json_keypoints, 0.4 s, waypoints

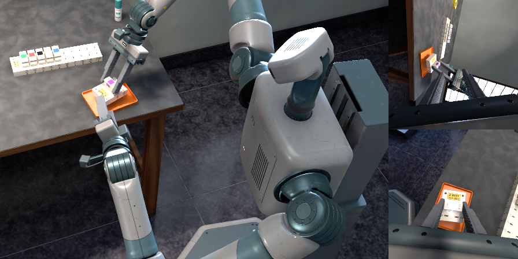R 426 -499 73, 43 23 -87, 48 -88 0, 49. L 473 -294 201, 1 -98 -21, 38 -19 91, 51. Camera 625 843 1525, -22 -59 -77, -97 23 10
{"right": {"points": [374.9, -527.0, 177.7, 409.8, -468.8, 72.8, 442.8, -529.3, 72.9]}, "left": {"points": [471.6, -176.4, 226.1, 486.4, -300.4, 232.8, 459.7, -287.0, 168.9]}}

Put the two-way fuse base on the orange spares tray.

{"right": {"points": [374.6, -526.6, 169.1, 411.7, -472.8, 64.3, 440.0, -524.5, 64.3]}, "left": {"points": [471.4, -176.0, 226.3, 486.2, -300.0, 233.0, 459.6, -286.6, 169.1]}}
